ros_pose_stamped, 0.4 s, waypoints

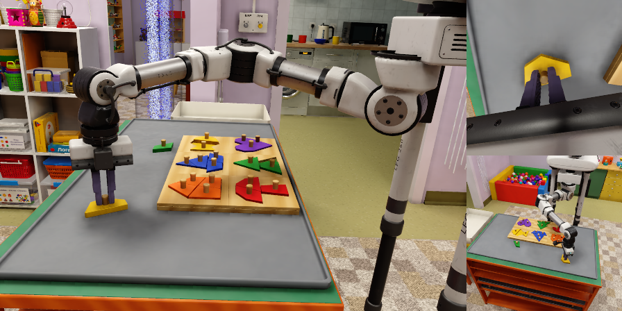R 828 76 34, 0 0 -100, -92 -39 0, 13. Base. Camera 590 780 388, -2 -94 -34, -100 1 4
pose: {position: {x: 0.8277, y: 0.0755, z: 0.0344}, orientation: {x: 0.832, y: -0.554, z: 0.003, w: 0.000}}
gripper: {position: 0.0127}
base: {forward: 0.0000, left: 0.0000, turn_left: 0.000}

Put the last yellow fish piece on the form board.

pose: {position: {x: 0.8221, y: 0.0631, z: 0.0649}, orientation: {x: 0.863, y: -0.506, z: 0.002, w: 0.000}}
gripper: {position: 0.0000}
base: {forward: 0.0001, left: -0.0002, turn_left: 0.000}
